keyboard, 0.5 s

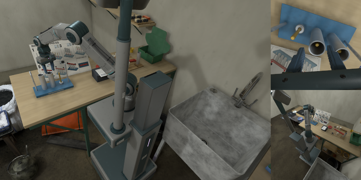R -549 695 958, -1 100 0, -52 -1 -85, 46. Base. Camera 866, 7 65 76, 99 -11 0

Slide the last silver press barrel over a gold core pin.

> d67 r51 w65 e6 z15
